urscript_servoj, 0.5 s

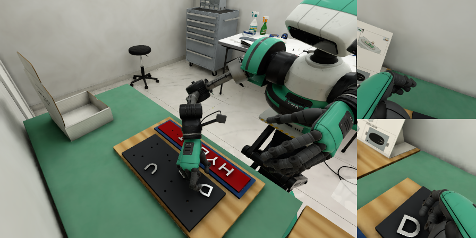R joints 56 36 -45 104 65 -68 31, 525 -23 59, -19 40 -90, 89 45 0, 29, tips 16 16 107, 17 77 108, 6 44 74, -10 40 66, -21 39 60. L joints 73 53 -33 138 -126 89 -63, 471 92 305, 40 -71 -58, -86 -51 4, 96, tips 15 12 123, 21 -106 124, 4 -106 125, -13 -107 122, -28 -104 102. Torso joints 218. Camera 786 207 573, -46 -64 -62, -81 59 -1
servoj([0.9769, 0.6248, -0.7808, 1.8221, 1.1394, -1.1798, 0.5410]) # right
rq_move(177) # right
set_thumb([0.016, 0.016, 0.107]) # right
set_index([0.017, 0.077, 0.108]) # right
set_middle([0.006, 0.044, 0.074]) # right
set_ring([-0.010, 0.040, 0.066]) # right
set_little([-0.021, 0.039, 0.060]) # right
servoj([1.2792, 0.9167, -0.5825, 2.4012, -2.1950, 1.5467, -1.1061]) # left
rq_move(0) # left
set_thumb([0.015, 0.012, 0.123]) # left
set_index([0.021, -0.106, 0.124]) # left
set_middle([0.004, -0.106, 0.125]) # left
set_ring([-0.013, -0.107, 0.122]) # left
set_little([-0.028, -0.104, 0.102]) # left
set_torso([0.218])

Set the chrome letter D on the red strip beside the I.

servoj([0.9685, 0.5725, -0.8154, 1.7681, 1.0927, -1.1432, 0.5346]) # right
set_index([0.016, 0.078, 0.108]) # right
set_middle([0.006, 0.044, 0.073]) # right
servoj([1.2800, 0.9158, -0.5833, 2.4017, -2.1956, 1.5480, -1.1053]) # left
